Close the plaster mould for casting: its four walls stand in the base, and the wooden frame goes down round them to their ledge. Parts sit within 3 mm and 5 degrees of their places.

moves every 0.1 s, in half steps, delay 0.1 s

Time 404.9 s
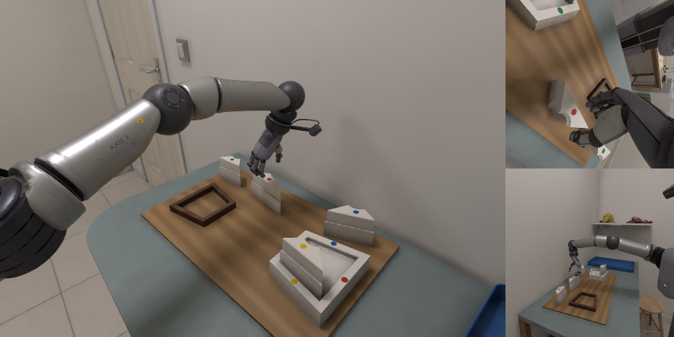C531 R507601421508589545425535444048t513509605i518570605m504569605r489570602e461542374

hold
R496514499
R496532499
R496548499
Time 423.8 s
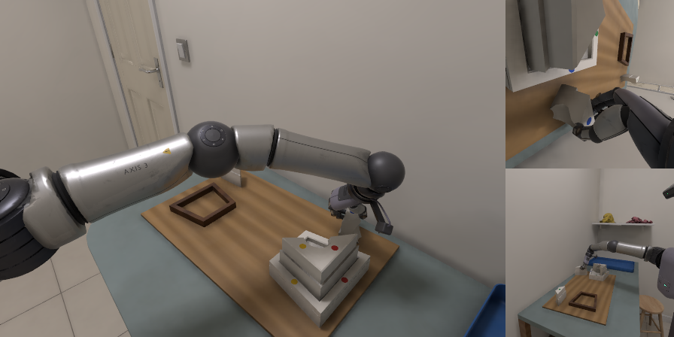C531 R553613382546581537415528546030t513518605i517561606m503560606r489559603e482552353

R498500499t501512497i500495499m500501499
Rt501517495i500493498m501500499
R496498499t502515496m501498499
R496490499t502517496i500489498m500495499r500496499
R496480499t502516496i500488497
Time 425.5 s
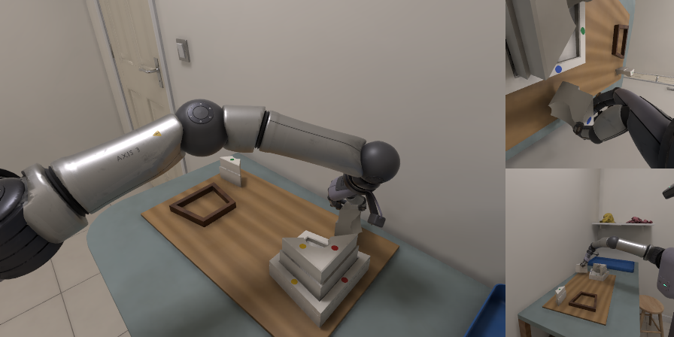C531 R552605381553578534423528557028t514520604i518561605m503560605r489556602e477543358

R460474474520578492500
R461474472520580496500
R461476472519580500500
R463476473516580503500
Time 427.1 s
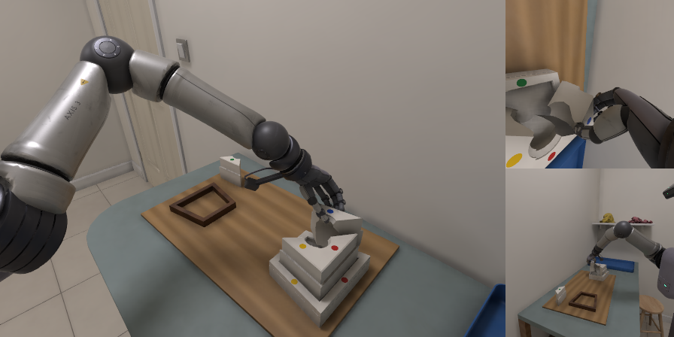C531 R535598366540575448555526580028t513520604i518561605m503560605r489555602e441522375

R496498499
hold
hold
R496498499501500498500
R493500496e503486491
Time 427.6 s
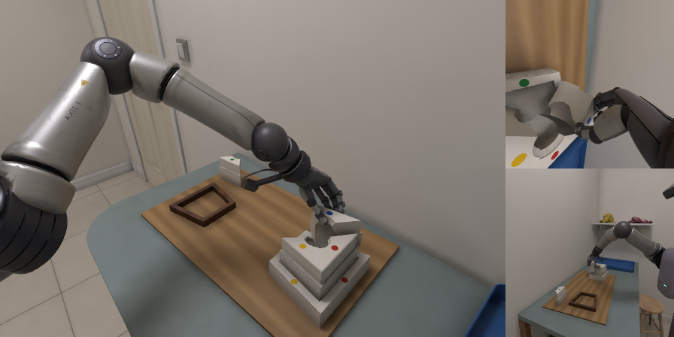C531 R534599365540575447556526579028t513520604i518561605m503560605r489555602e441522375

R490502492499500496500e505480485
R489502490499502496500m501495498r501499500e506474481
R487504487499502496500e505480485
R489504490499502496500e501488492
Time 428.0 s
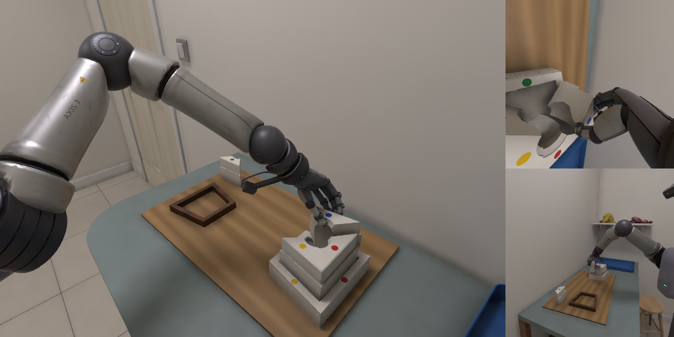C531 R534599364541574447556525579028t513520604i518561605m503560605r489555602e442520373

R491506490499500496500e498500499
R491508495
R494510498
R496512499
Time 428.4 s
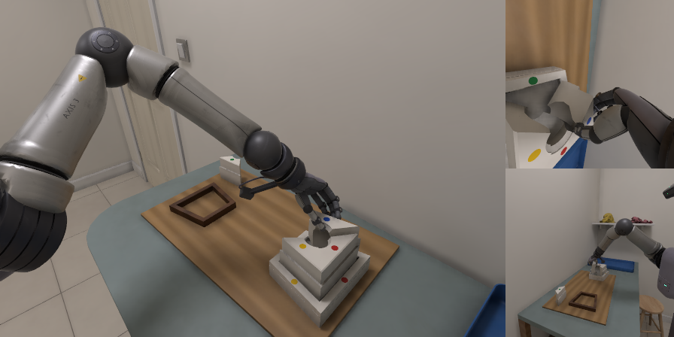C531 R533601363542573447557524579028t513520604i518561605m504560605r490555602e442519372

R498512499
R497512501
R497512501
R496512501
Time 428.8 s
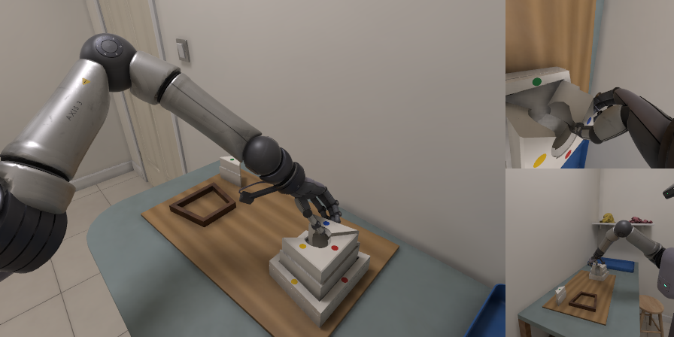C531 R533603363542573447557524579028t513520604i518561605m504560605r490555602e442521374

R496510501
hold
R498500499
hold
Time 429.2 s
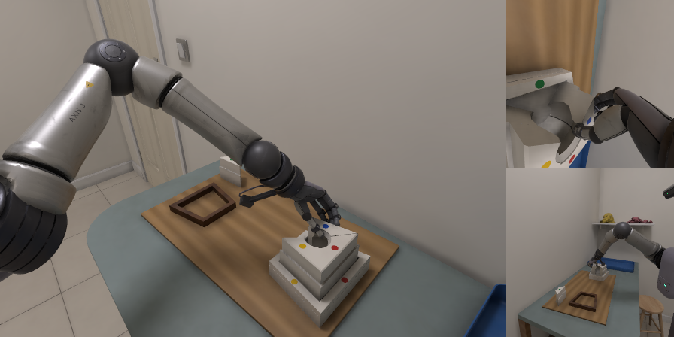C531 R533605363543573447557524579028t513520604i518561605m504559604r490555602e442523375

hold
Rt500508498i499494499m500498499
Rt500501500i500500501m500500501r500500501
R499498502t500499500i500502500m500502500r500502500
Rt500498500i500503500m500503500r500503500
Rt500497500i500504500m500504500r500505500
R498494499t500491500i500508500m500508500r500513500
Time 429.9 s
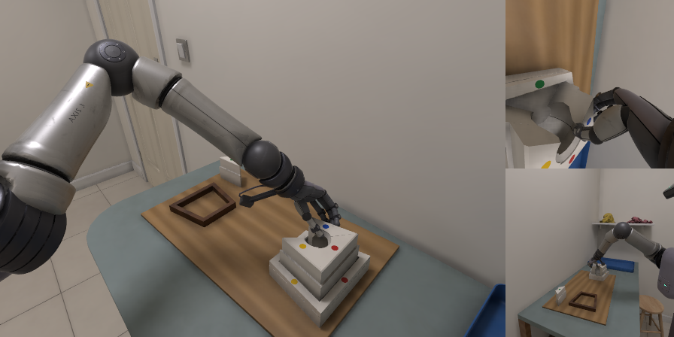C531 R533605363543573447557524579032t513517605i518563605m504561605r490557602e442523375

R496472499t500491500i500505500r500510500
R496448499t500494500m500505500r500509500
R496424499e487436456
R496412499
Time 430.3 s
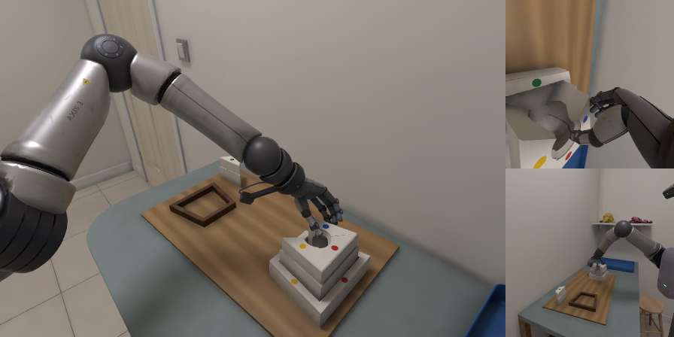C531 R533602363543573447557524579047t513509605i518569605m504569605r490568602e442520373

R497418497i500501500
R498432499
R498456499
hold
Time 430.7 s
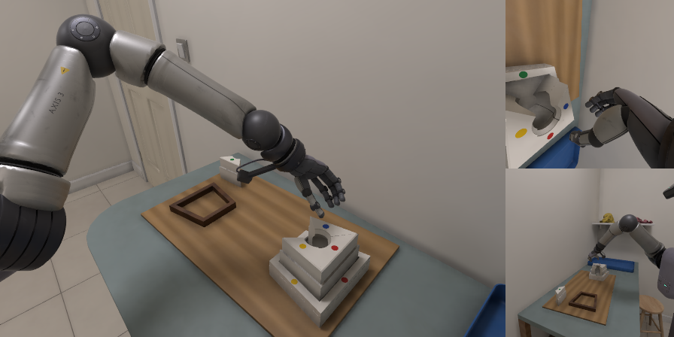C531 R532589363543573447557524579048t513509605i518569605m504569605r490570602e438514370

R498490499
hold
hold
B499500501
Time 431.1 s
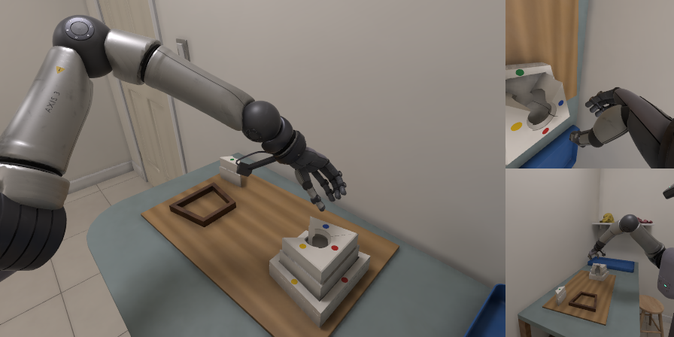C531 R533587363543573447557524579048t513509605i518570605m504569605r490570602e436514370

B494503509
B484508524
B471513542
B461517555
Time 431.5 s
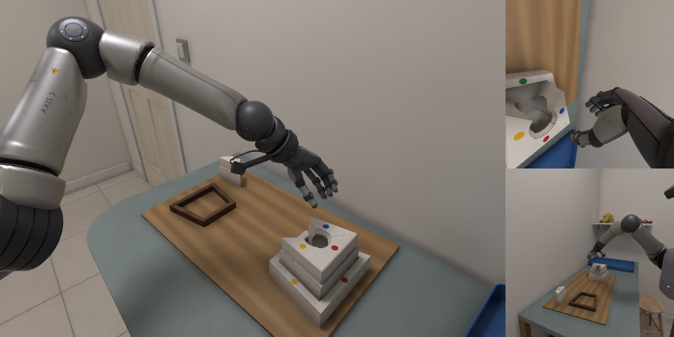C531 R527587367545573449553524581048t513509605i518570605m504569605r490570602e432514370

B455520564
B454521567
B455520565
B460517558
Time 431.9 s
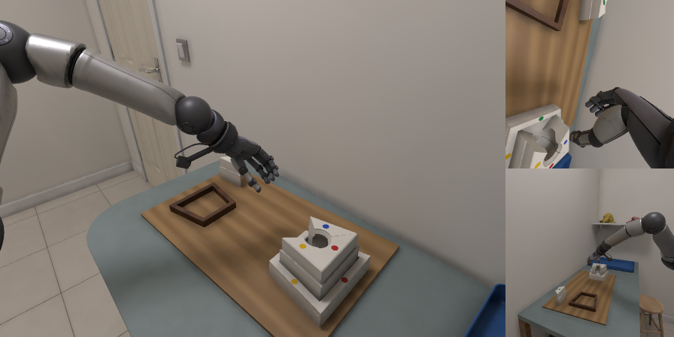C531 R498586381554573458537524590048t513509605i518570605m504569605r490570602e407514367

B468514547
B479510532
B491504515
B502496511
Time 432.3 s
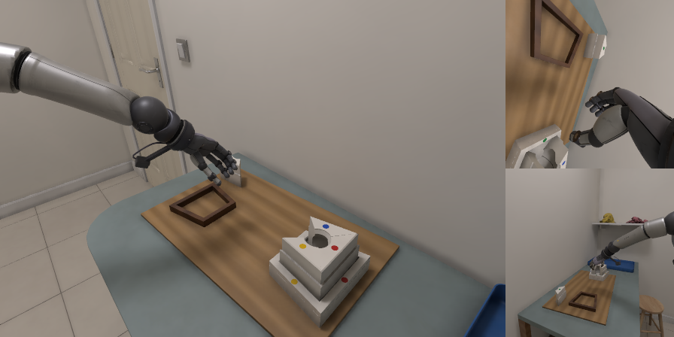C531 R479586387559573466525524594048t513509605i518570605m504569605r490570602e388514361

B510486521
B516477539
B521470553
B525466563
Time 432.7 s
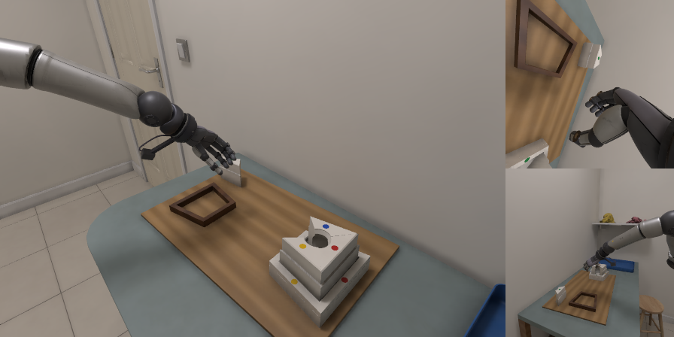C531 R479586402561573471518524596048t513509605i518570605m504569605r490570602e389514366

B527464567
B527465566
B524468559
B519474548
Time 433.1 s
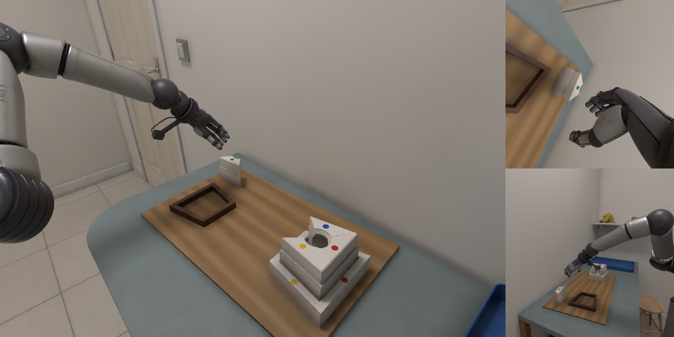C531 R473587435566573483499524597048t513509605i518570605m504569605r490570602e391514381

B513482533
B506492516
hold
hold
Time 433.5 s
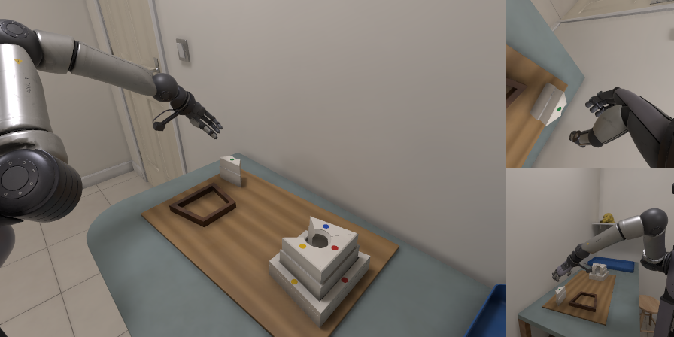C531 R468587449567573488491524597048t513509605i518570605m504569605r490570602e390514390

hold
hold
hold
hold
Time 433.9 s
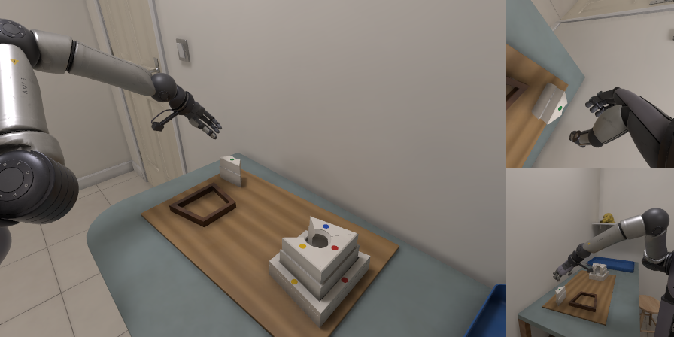C531 R468587448567573488491524597048t513509605i518570605m504569605r490570602e391514390

hold
R501500498492486499500
R504506499482470498500
R508510501467452497500
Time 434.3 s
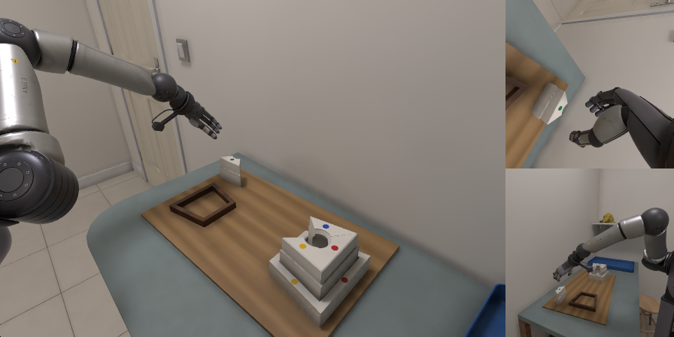C531 R468587448568573489487526596048t513509605i518570605m504569605r490570602e391514390

R510514501456438498500
R515516501450428498500
R515518501445422500500
R516518501444420502500
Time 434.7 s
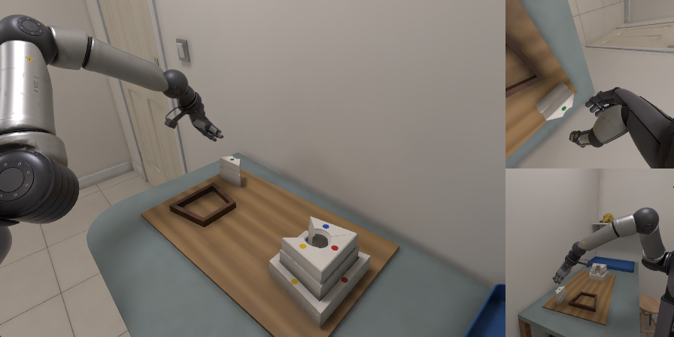C531 R470589449571570496458547577048t513509605i518570605m504569605r490570602e398513392

R516516501444420504500e565518526
R519516500444420509500
R519514500446418511500
R519514500449418514500
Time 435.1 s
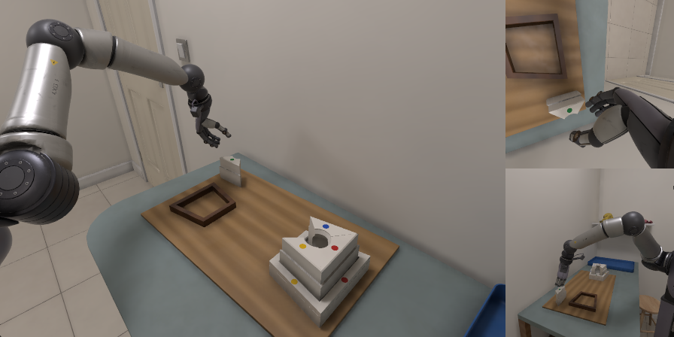C531 R473592450569572506430564533048t513509605i518570605m504569605r490570602e408516396

R519514500452416518500
R519514500456414519500e567550527
R521514501459414522500e560562529
R521512501465412524500e555564525
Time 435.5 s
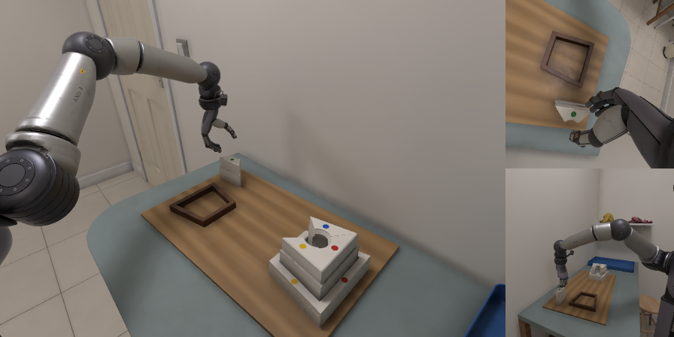C531 R476595450557581515422559479048t513509605i518570605m504569605r490570602e419522400

R519512500471414524500e551564524
R517512499479420525500e545558517
R515512499484430522500
R511514499490446518500
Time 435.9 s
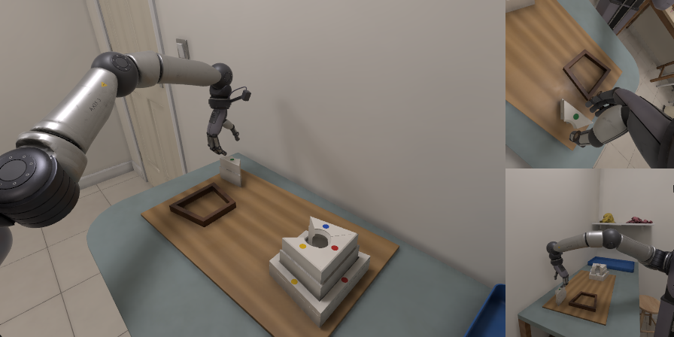C531 R479598451536590523435542436048t513509605i518570605m504569605r490570602e428532404

R507518498494462511500
R503514499
hold
hold
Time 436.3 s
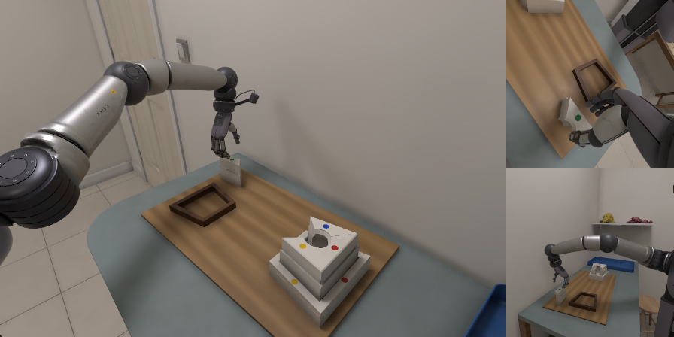C531 R480601451525593526447535423048t513509605i518570605m504569605r490570602e432537405

hold
R499526497502500501500
R499552497
R499566497
R499560497
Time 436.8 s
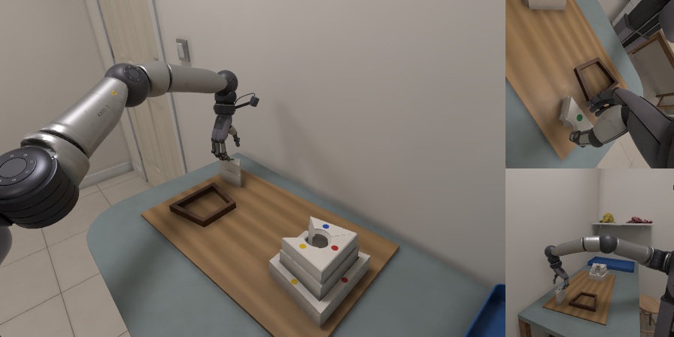C531 R480604451524593527448536423048t513509605i518570605m504569605r490570602e432539406

R499540497
hold
hold
hold
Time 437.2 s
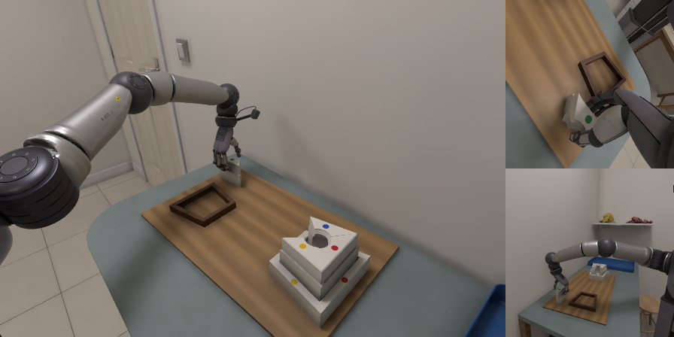C531 R480612451524593527448536423048t513509605i518570605m504569605r490570602e432543407

hold
R498498499t500509500i500492500m500492500r500492500
R496500499500498500500t500512500i500488500m500489500r500488500
Rt500512500i500488500m500488500r500488500
Rt500511500i500491500m500490500r500494500
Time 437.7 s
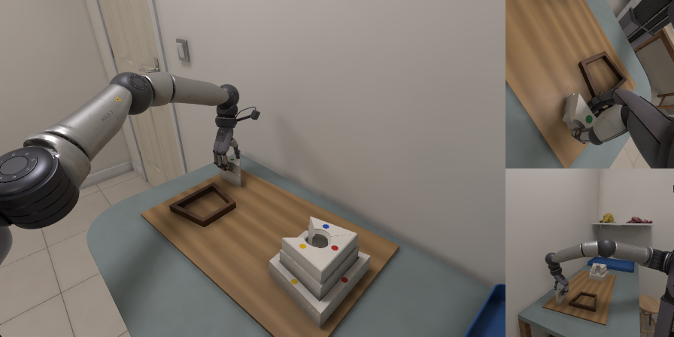C531 R480613451524593527448536422032t513517605i518562606m504561605r490561603e432543407

Rt500502499i499499499m500502500
Rt501509497i499496498m500502499r500499500
Rt501516495i499493497m500501498
R499496497m500498499
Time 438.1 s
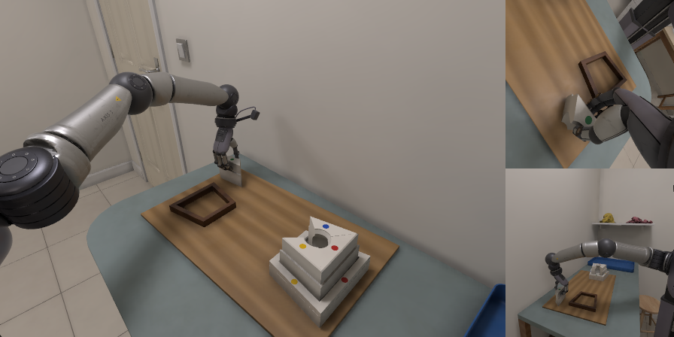C531 R480613451524593527448536422029t513519604i518560605m504560605r490557603e432543407

R499490497t501515496i500489498m500495499r500496499
R499480497t501514497
R498466499
R499456497
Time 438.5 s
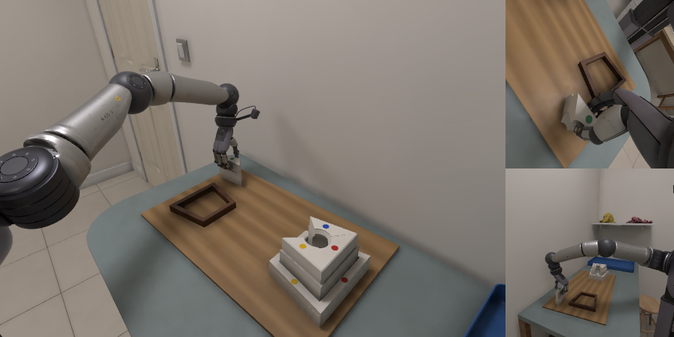C531 R480611451524593527448536422027t513520604i518560605m504559605r490557602e432542407

R499462497
hold
hold
hold
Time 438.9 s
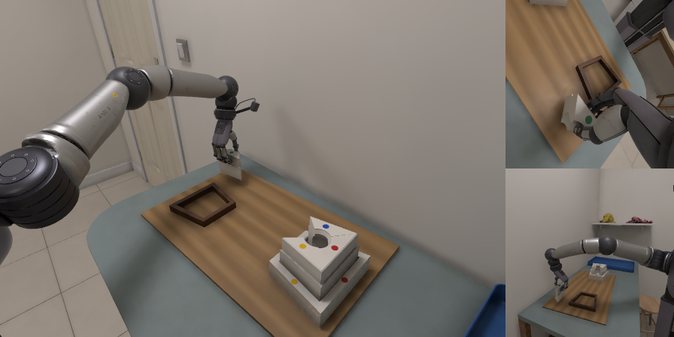C531 R480606451524593527448536422027t513519604i518560605m504559605r490556602e432540406

hold
R506484481499510502500
R518474464498522506500
R534466437497538509500
R545464418496548511500
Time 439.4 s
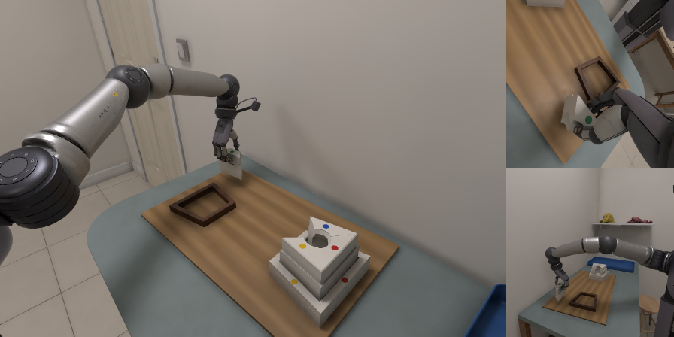C531 R481605450524594525445535424027t513519604i518559605m504559605r490556602e432538405

R550468403496556511500
R555470394496562511500
R554474389497564509500
R555476386495564509500
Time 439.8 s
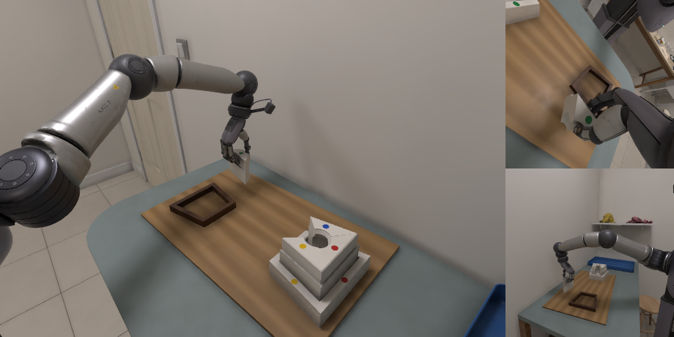C531 R489600436524596517423529443027t513519604i518559605m504559604r490556602e438532401

R552478384496564507500
R550480384494564504500
R548482381495564503500
R547484381496564501500
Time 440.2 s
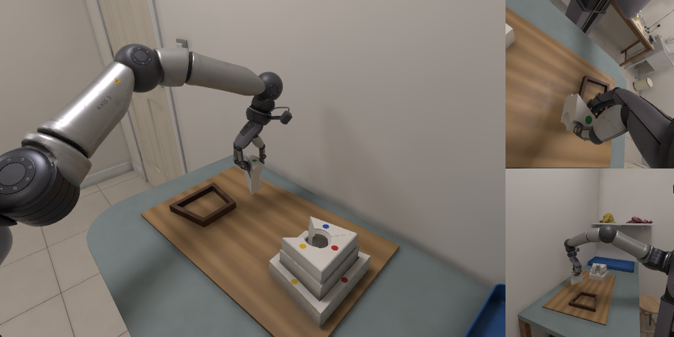C531 R498597417524597505407524474027t513519604i518559605m504559604r490556602e444528396

R545488380494564498500e538482462
R543490379494564498500
R541490379495562496500
R539492378496562494500
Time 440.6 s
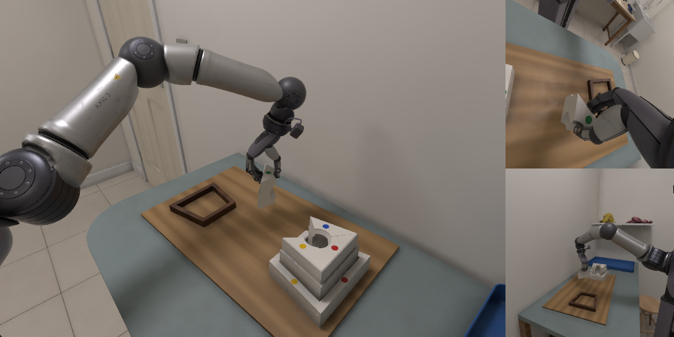C531 R506595397524597494403524508027t513519604i518559605m504559604r490556602e450524390

R536496379494562492500
R533500382495560490500
R528504393495556490500
R522510408495546490500e527502475
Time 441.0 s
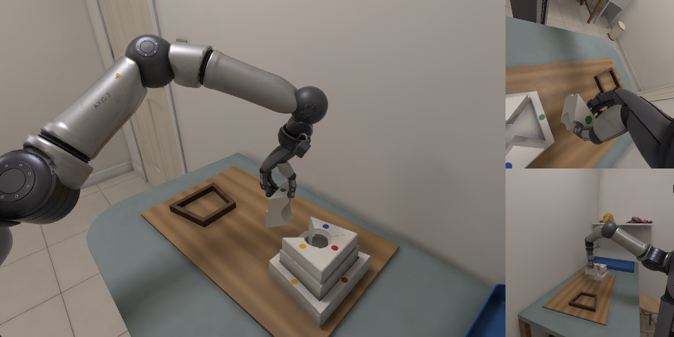C531 R513594378523596483413528540027t513519604i518559605m504559604r490556602e455523385

R517518430496534492500
R514524452497520495500
R510520472
R504510487498504499500
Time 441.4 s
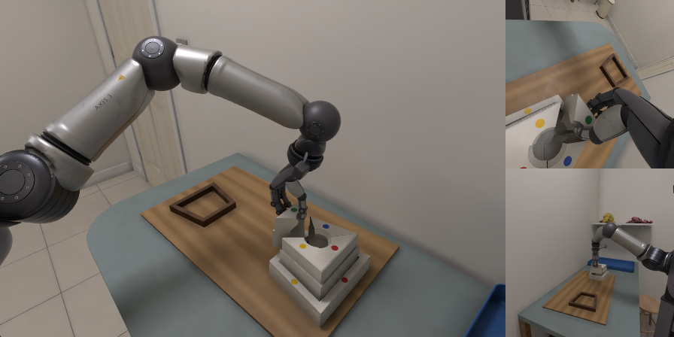C531 R517597365523594477425533557027t513519604i518559605m504559604r490556602e459524382

hold
R498498499
hold
hold
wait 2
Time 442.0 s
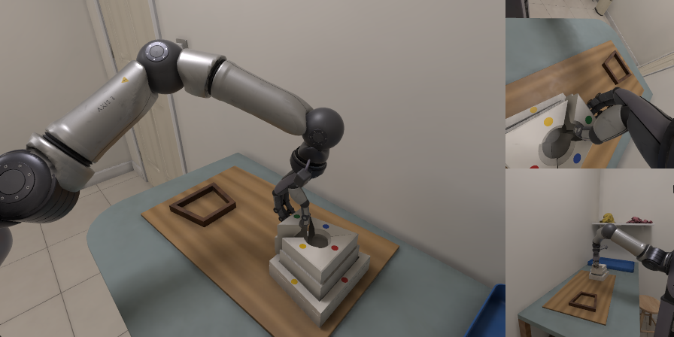C531 R518599363523594475426533558027t513519604i518559605m504559604r490556602e461525381

R497498501
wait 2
R498498499
R501500496501500498500
R504502493503500499500
R505504491
R506504489
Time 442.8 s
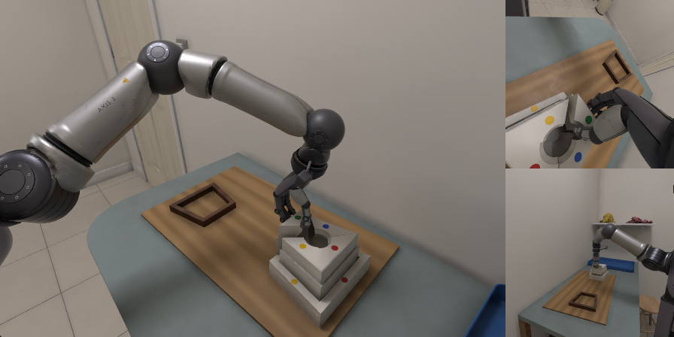C531 R519599362523594476426533558027t513519604i518559605m504559604r490556602e461525381

R508504490
R504506493
R501508496
R499512497
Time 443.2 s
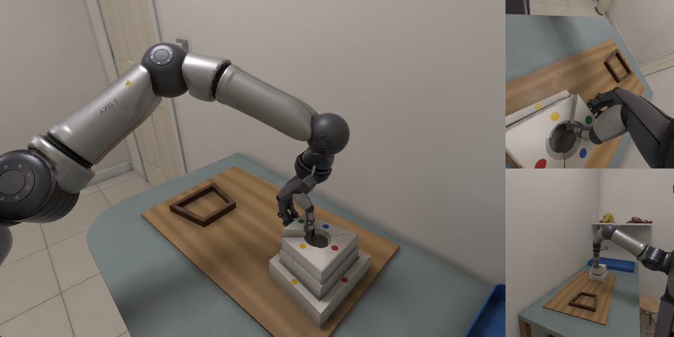C531 R520601361523594476426533559027t513519604i518559605m504559604r490556602e463526380

R498512499
R498512499
R497512501
R497512501
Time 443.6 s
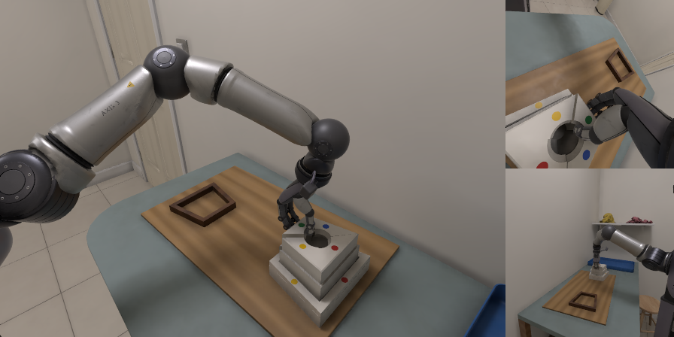C531 R520603361523594476426533559027t513519604i518559605m504559604r490556602e463527380

R497514501
R498510499
hold
hold
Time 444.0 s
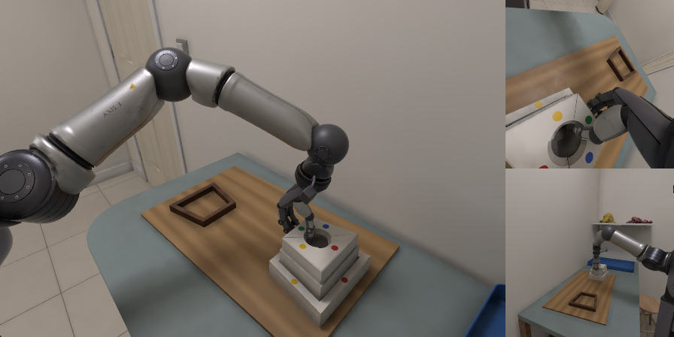C531 R520605361523594476426533559027t513519604i518559605m504558604r490556602e464528380

Rt500516496r500497499
hold
R497500501
Rt500512498i500493499m500498500r500498499
Rt500504500i500498500m500499500r500499500
Rt500499500i500501500m500501500r500501500
R497498501t500498500i500502500m500502500r500503500
Rt500497500i500504500m500504500r500504500
Rt500497500i500505500m500505500r500505500
R497494501t500492500i500508500m500509500r500511500
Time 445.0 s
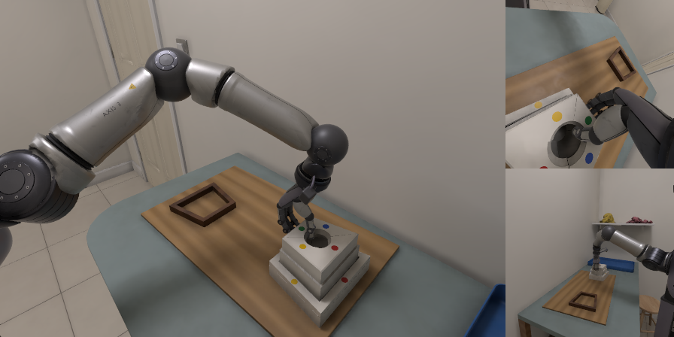C531 R520605361523594476426533559032t512516605i518561606m504560605r490558602e464528380

R496476501501498498500t500494500r500511500
R492460506497492495500r500508500
R477462524487476487500
R460476544476460477500e419474564
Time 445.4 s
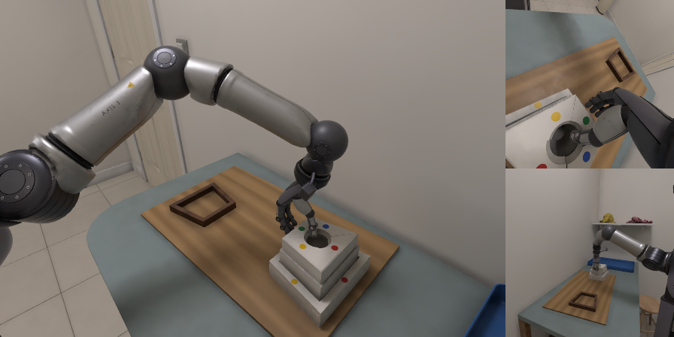C531 R520603361524594477426533558046t512510605i518569606m504569605r489569602e463527380

R444492561467448474500e392482582
R433502568460440474500e378496588
R425508572458438480500e370512585
R421512571456440485500e369524576
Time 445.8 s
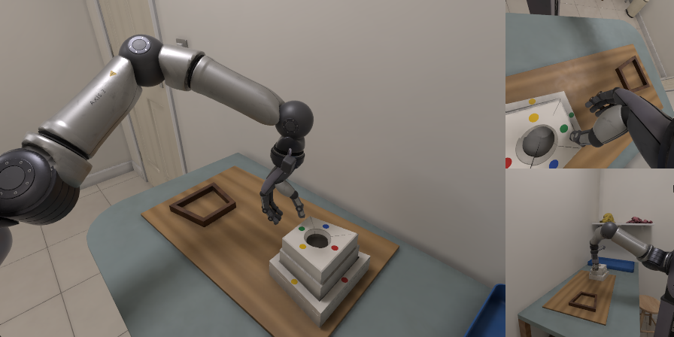C531 R513600369543586471420551532047t512509605i518569606m504569605r489570602e447524392

R415514571458442492500
R411514569460442499500
R407514568465442509500
R406512565471442516500
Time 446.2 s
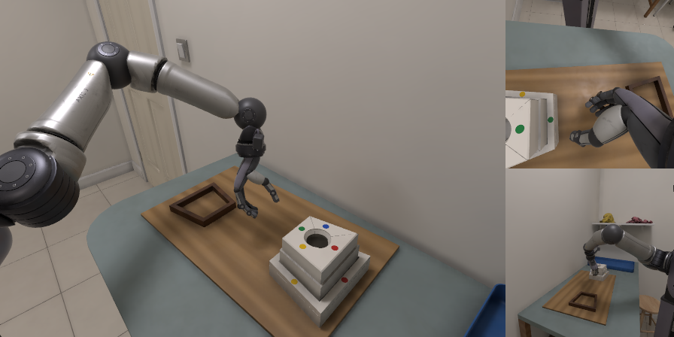C531 R500602381559575470420559491047t512509605i518569606m504569605r489570602e426528403

R406512561477444524500
R405512557483444530500
R407514551490444537500
R408514547497444541500
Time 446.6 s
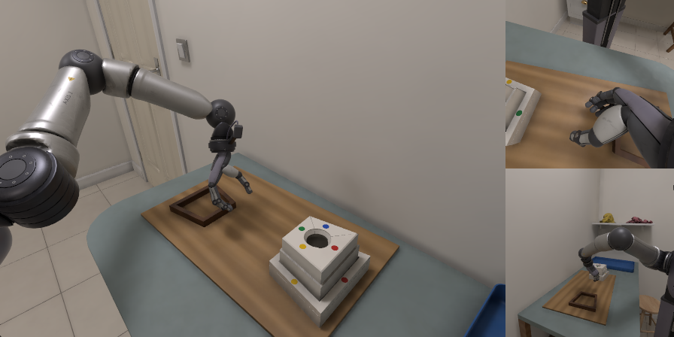C531 R485604391559578478423547457047t512509605i518569606m504569605r489570602e411530405

R408514541502442543500e468462477
R409516537509442543500
R411518531515442543500
R417520527518444542500
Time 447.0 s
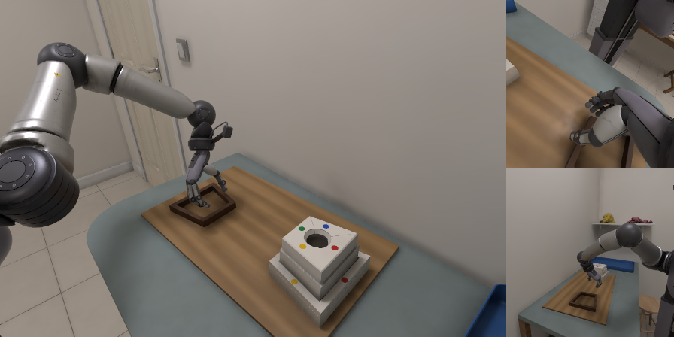C531 R470607399544590494432529433047t512509605i518569606m504569605r489570602e404525402

R427522522521448539500
R438524515519456532500
R454528510515468524500
R469530504511480516500
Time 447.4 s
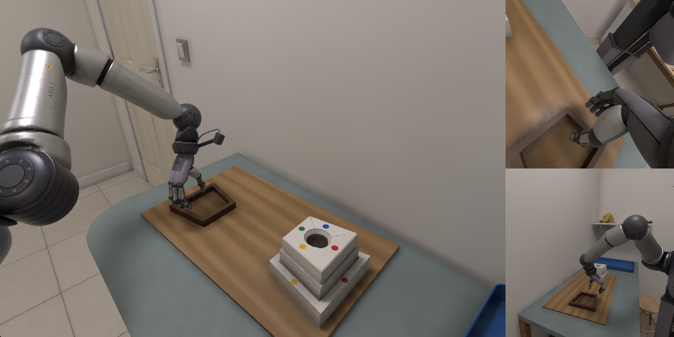C531 R457611404523596514449524417047t512509605i518569606m504569605r489570602e403519397

R482522502
R492512499503496503500
R496504499502498501500
hold
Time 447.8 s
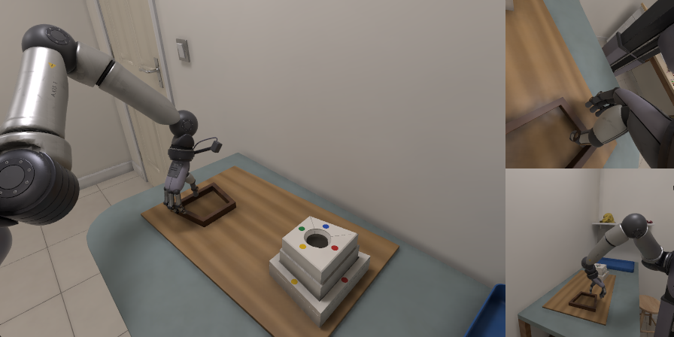C531 R453615405514597520455524414047t512509605i518569606m504569605r489570602e404518397

R498498499
hold
R498510499t500506500i500495500m500492501r500495500
R498532499m500491501
R501550498t500506500i500495500m500495500r500495500
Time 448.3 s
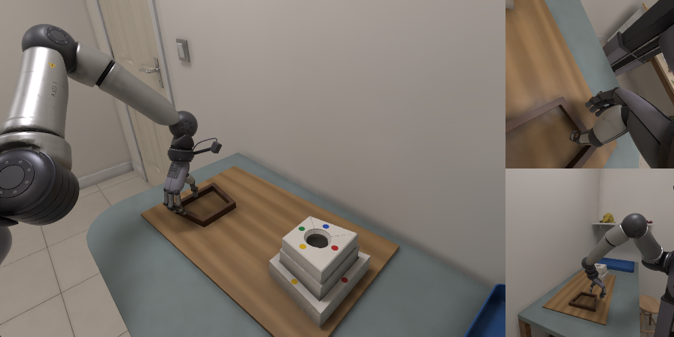C531 R453616405514597520455524414046t512510605i518568606m504568605r489569602e404518397

R501554498t500505500i500494500m500496500r500495500
R499544497t500504500r500495500
Rt500502500i500498500
Rt501508498i499496499m500497499
